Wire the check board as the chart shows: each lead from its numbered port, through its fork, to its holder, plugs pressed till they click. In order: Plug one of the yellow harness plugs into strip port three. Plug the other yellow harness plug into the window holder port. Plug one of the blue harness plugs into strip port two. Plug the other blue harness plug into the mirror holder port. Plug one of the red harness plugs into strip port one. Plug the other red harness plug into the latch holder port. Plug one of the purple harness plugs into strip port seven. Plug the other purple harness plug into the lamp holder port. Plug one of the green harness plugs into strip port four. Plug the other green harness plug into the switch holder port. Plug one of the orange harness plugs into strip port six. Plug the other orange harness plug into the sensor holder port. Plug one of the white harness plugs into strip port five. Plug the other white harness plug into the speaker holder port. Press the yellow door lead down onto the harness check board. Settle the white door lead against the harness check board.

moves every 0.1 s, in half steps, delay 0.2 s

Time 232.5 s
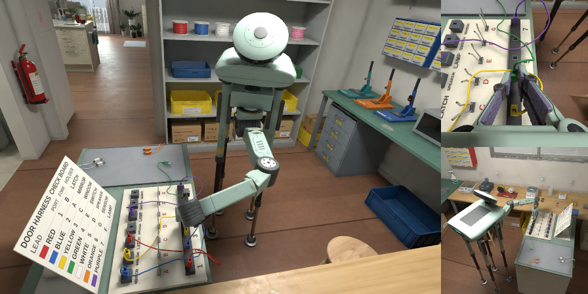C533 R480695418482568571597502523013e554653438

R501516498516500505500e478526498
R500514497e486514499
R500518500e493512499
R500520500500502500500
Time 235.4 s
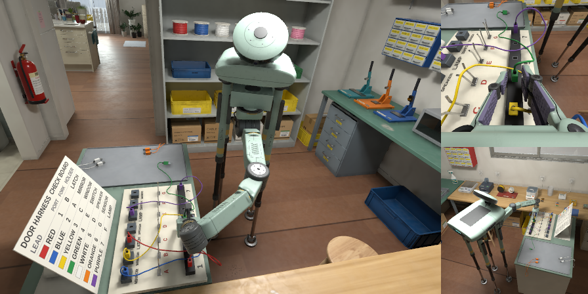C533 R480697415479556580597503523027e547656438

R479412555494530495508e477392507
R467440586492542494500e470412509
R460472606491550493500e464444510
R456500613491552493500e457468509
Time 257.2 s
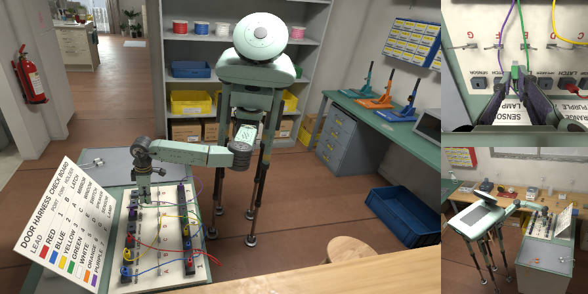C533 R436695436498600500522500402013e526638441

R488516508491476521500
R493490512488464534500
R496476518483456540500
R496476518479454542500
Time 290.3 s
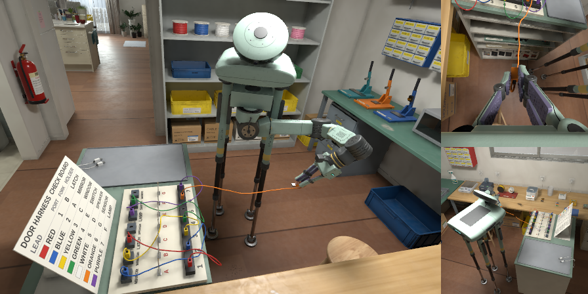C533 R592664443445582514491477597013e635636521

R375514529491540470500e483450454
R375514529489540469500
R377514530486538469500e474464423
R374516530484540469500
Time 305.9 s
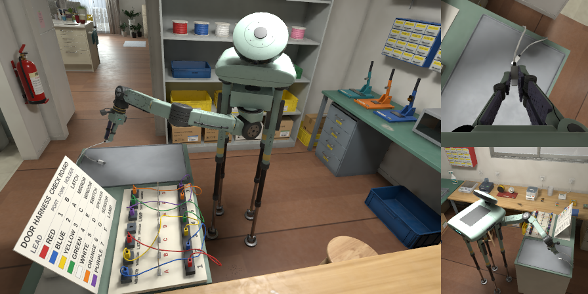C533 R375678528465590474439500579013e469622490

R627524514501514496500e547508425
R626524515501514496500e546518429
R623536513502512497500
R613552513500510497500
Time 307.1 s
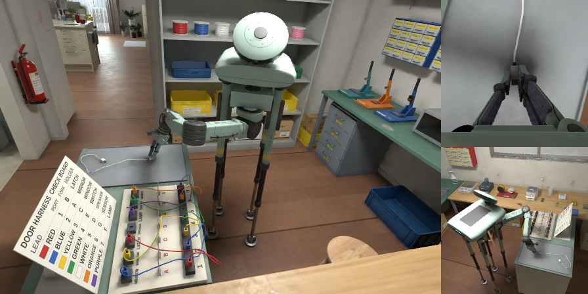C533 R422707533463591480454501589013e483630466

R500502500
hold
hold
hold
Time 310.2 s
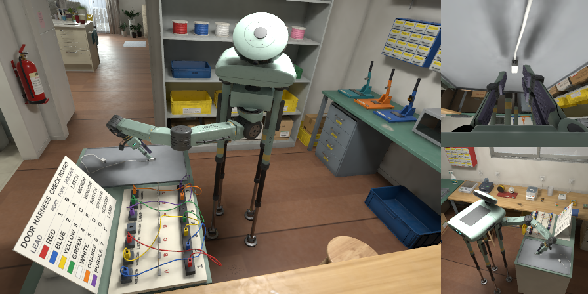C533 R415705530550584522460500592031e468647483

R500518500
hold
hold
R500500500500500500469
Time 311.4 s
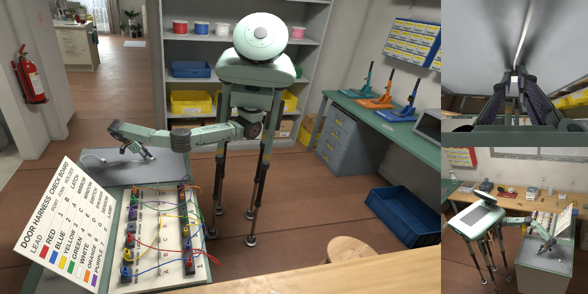C533 R415709530550584522460500592013e467649483

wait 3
R502484501
R506464502498502503500
R512434504496506512500
R517414508492512519500
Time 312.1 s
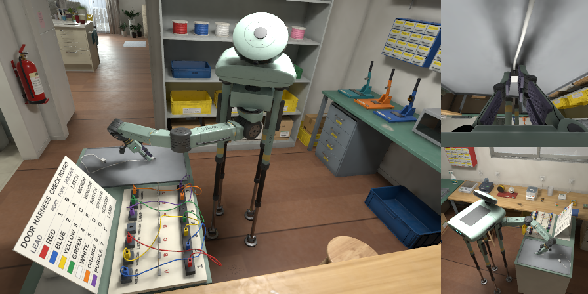C533 R415706530549584521461500592013e468647483

R522394515489518530500
R525386517487522538500
R526382518489524543500
R526382518491524541500
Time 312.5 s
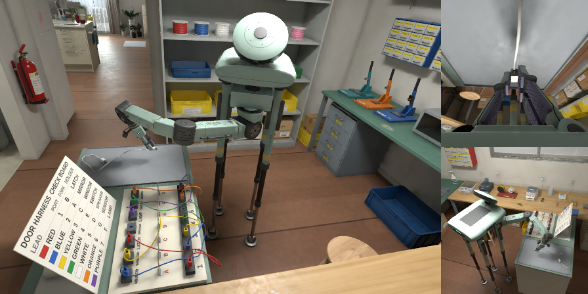C533 R419685533532594509472500596013e475630476

R526384518492524542500
R526380518494524543500
R528382520496524543500e543460478
R525382520498524542500e536480477
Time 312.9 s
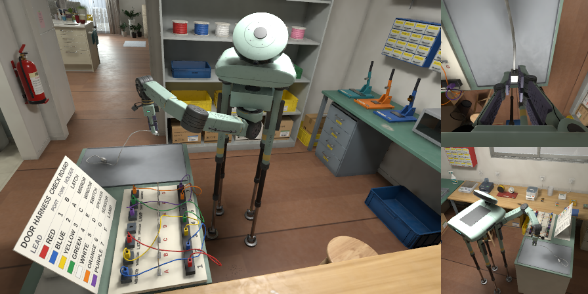C533 R425660537500600500490500600013e486612471

R524380519501524544500e540476478
R525382520501524544500e541476481
R527378521502524545500e525498481
R527380521506524543500e516508482
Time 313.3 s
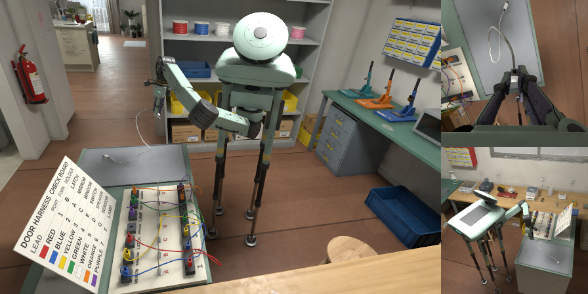C533 R431634541468595503508500600013e495607467

R525380520509524543500e522502482
R525378520511524544500e525496484
R527380521511524544500e520502485
R524382521514524544500e513506487
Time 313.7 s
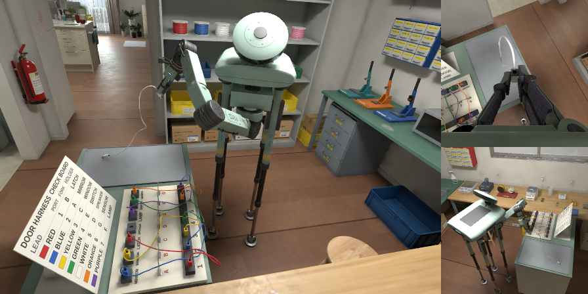C533 R437608545441579515525500597013e499607463

R524388521515524540500e507510488
R522402517514520534500e501510493
R516422512513516526500
R508450509509510517500
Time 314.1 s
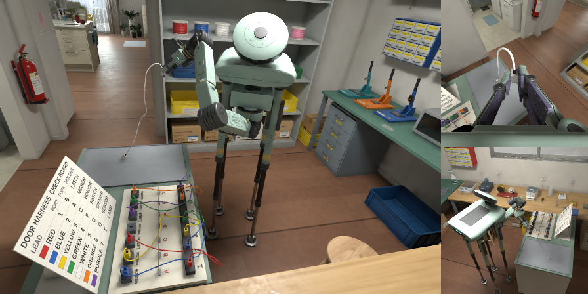C533 R442585549425557533541501591013e501608461

R503476505505506509500
hold
hold
hold
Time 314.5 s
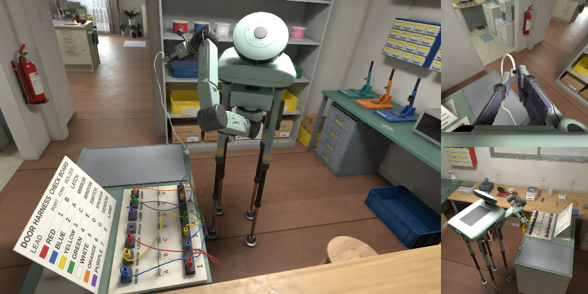C533 R444578551423550539545500589013e501609461

hold
hold
hold
hold
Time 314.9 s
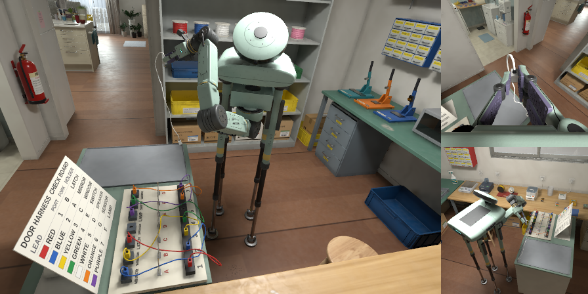C533 R444578551423550539545500589013e501609461

R493506499
R486512499500502500500
R483518499500504500500
R484518498500504500500
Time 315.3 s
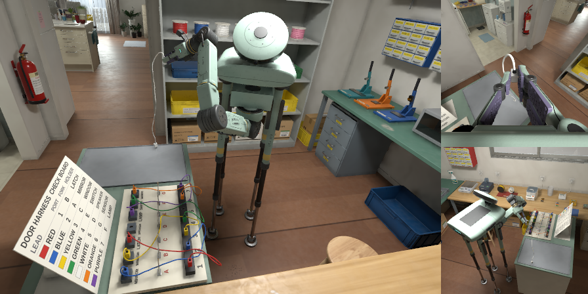C533 R442580551423550540546500589013e501610460

R484518498500504500500
R484516498
R483516499500502500500
R482516496500504500500
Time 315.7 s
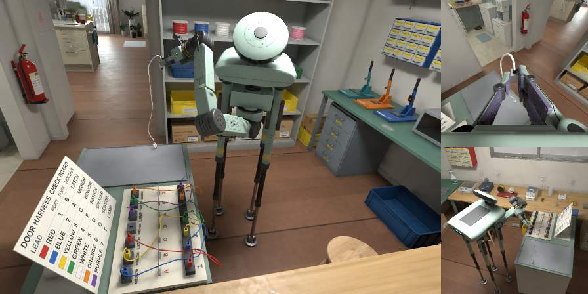C533 R439583550424550542548500588013e499614459

R482518496
R482518496500504500500
R483516499e487520500
R483516499500504500500
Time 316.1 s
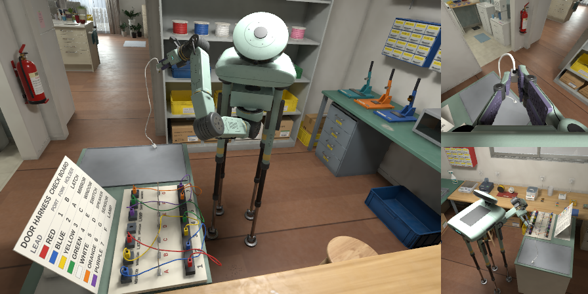C533 R435587550425550544550500586013e498618459

R484518498
R486516499500502500500
R491510498
R497502500
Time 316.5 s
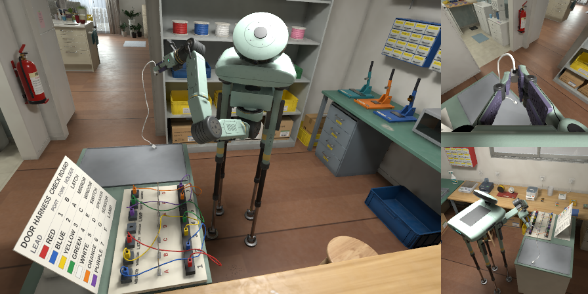C533 R431591549426550545552500585013e496622458

hold
hold
hold
R504510488497504498500
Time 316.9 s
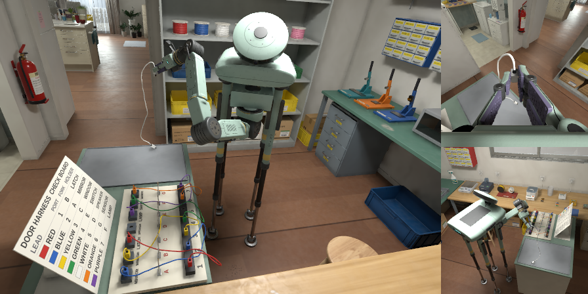C533 R431591549426550545552500585013e496622458

R508524473491508495500
R514544453486512492500
R520562436479516488500
R525574423474518485500e525548471
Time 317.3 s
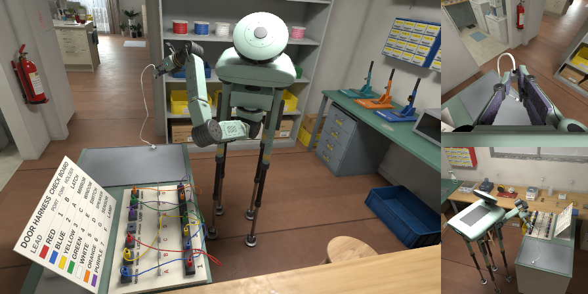C533 R433596544430555546557503582013e498626456

R529580416470520484500e527550473
R528584413468520485500e535548472
R528584413470518486500e540546473
R530584411472518488500e562534467
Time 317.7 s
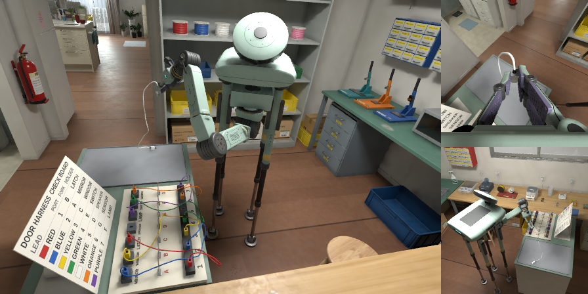C533 R438612527442570542568513572013e504637449

R531582410473518489500e576528466
R534578409476516491500e587526467
R534576409482516494500e585536473
R534574409488516493500e591530478
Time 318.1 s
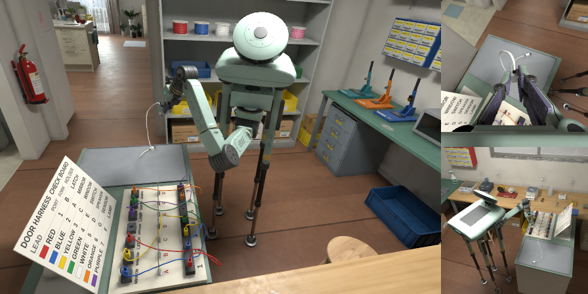C533 R445630508452581535578521559013e519644442

R538576407491516493500e589540484
R538574407495516493500e593534489
R539572409498516493500e582536496
R539568409501514493500e581528501
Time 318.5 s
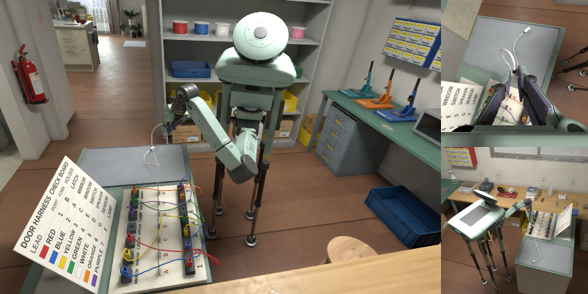C533 R452646488460585535585521548013e539653438

R541568410505514494500e576524504
R543566407509516492500e575512506
R543566407509516492500e563500507
R543566407509514489500e553488507
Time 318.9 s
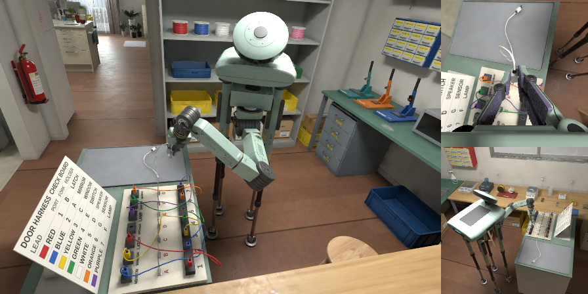C533 R461660469469585542591515538013e555659439

R543568407509514489500e539484505
R542568408507514491500e526474503
R541572413507514491500e519472502
R534574425506512492500e507480501
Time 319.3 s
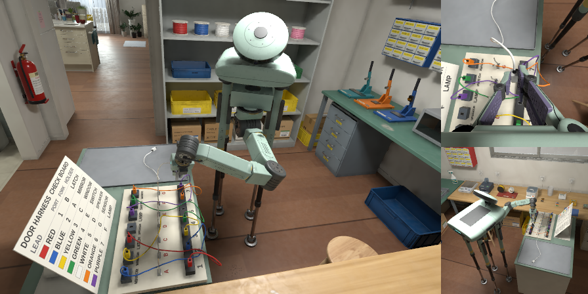C533 R470675449479583551596506529013e564656440

R527574440505510494500e496500499
R517560462
R511542480500502497500
R503520492
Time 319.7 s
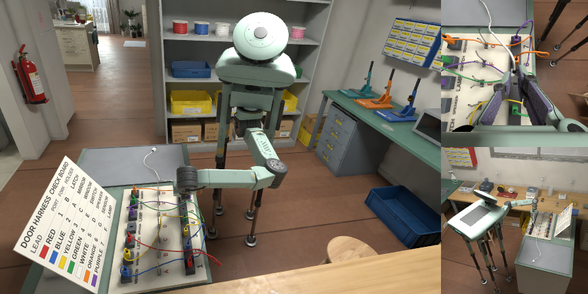C533 R476690436487581557597500522013e564655440

hold
hold
R500500500
R500502500502502501500
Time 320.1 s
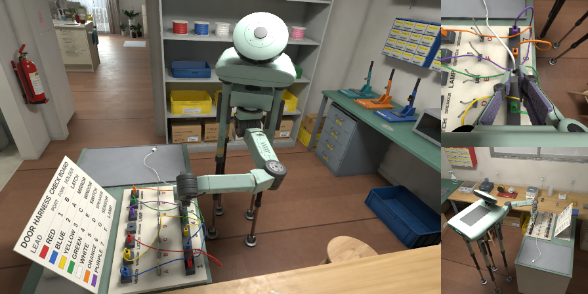C533 R476692435488582556598500522013e564656440

R501504498509502502500e494496498
R500508497518502504500e488492496
R499514494529504505500e478504495
R499518494538506507500e468514495
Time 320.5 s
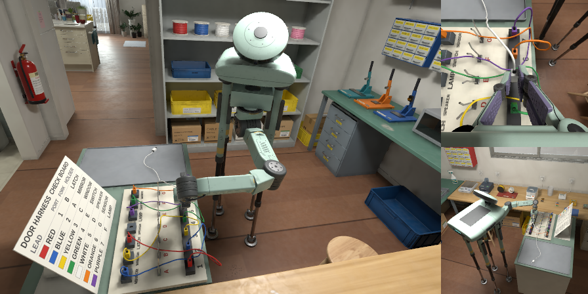C533 R476693435487578561598499521013e563656440

R499518494538506507500e467518497
R499514494529506505500e468514498
R500516497518504504500e478506498
R498516499507502501500e490496500
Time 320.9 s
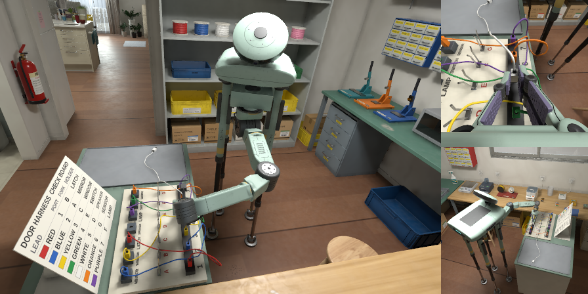C533 R476697434487559580599499517013e556659439

R500518500e497500500
R500518500500500500500e497508500
R500518500e502506501
hold
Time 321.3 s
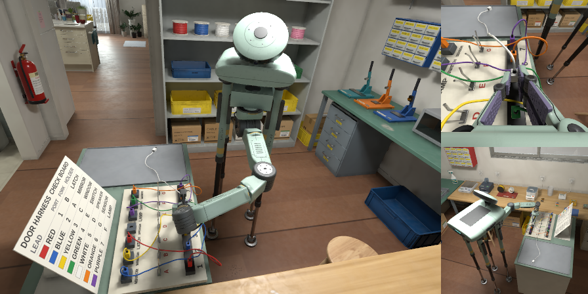C533 R476699433487556582599499516013e555659439

hold
hold
R499514502
R499520502
R499526502
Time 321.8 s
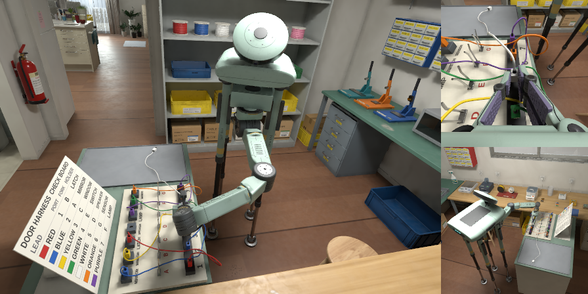C533 R476700433487556582599499516013e555659439

R498530503
R499526504
hold
hold
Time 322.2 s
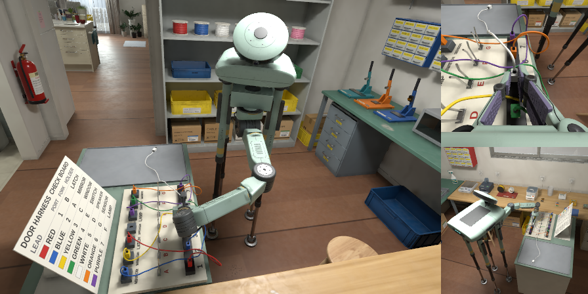C533 R476701433487556582599500516013e555660439

R499512502
R499504502498500499514
R499502502
hold
hold
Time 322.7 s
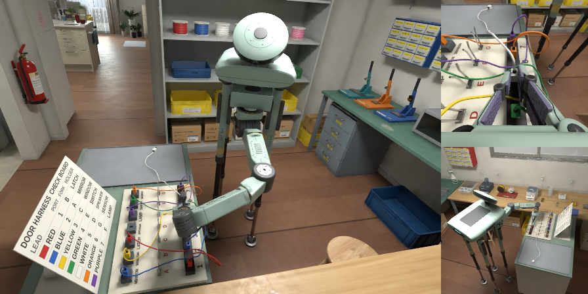C533 R476701433487556582599499517016e555660439

hold
hold
hold
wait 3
R501488493
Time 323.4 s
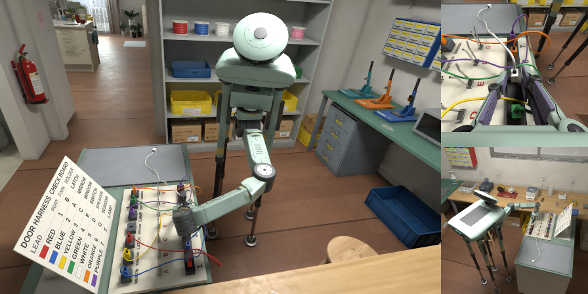C533 R476701433487557581599499516027e555660439

R502470484
R504442482
R502422488500500500486
R498410493496500499500
R494416495488498498479
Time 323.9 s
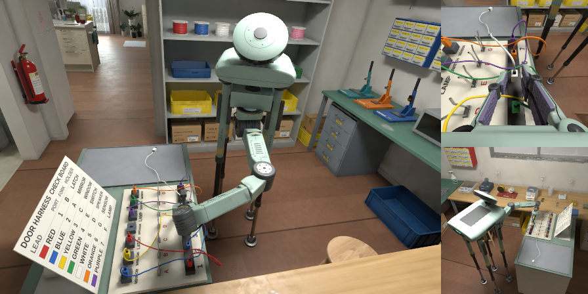C533 R477693430487556581599499517027e554655438

R487446494475496496500e504436501
R477474490461492492485e508432503
R470500486450490489500
R465516483443488488500
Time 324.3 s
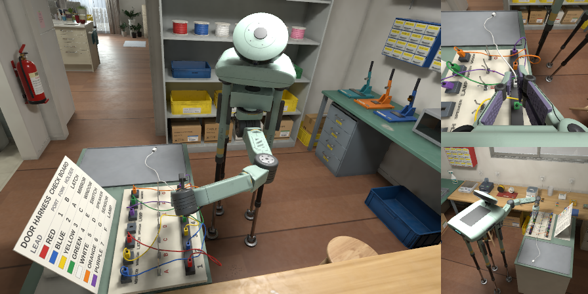C533 R475679429487567573598499519002e555642439

R466528481443486485500
R466530481441486484500
R465532483441488484500
R467534484444488484500
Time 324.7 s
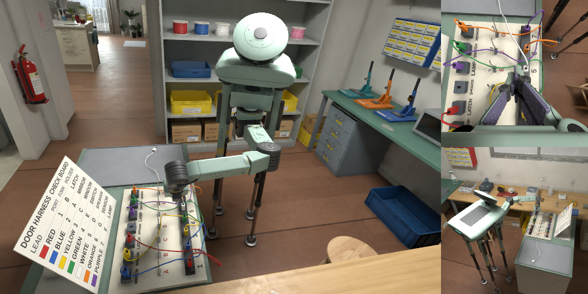C533 R467682426490592539596499528000e555630440

R473540486457490486500
R483548489472494490500
R491552495485496496500
R498552499
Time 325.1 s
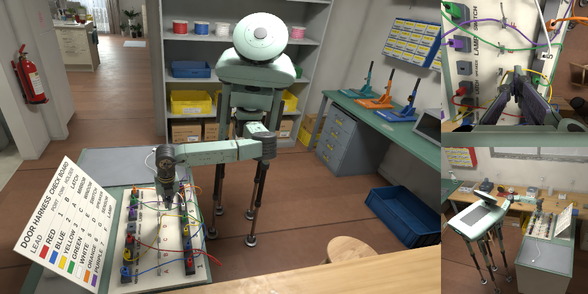C533 R461690422499600504594500535000e549623442

R502552501
R502552501500500500500
R500546500
R500536500
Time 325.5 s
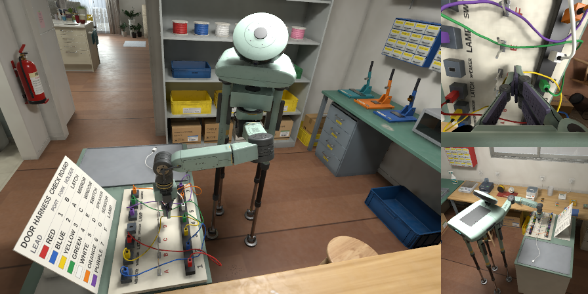C533 R461701422500600500593500536000e548628441

R500520500
R500508500
hold
R500500500
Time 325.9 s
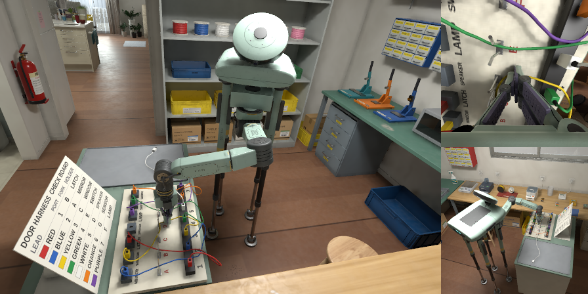C533 R460707422500600500593500536000e548630440

R500496500
R500482500
R500462500
R500430500
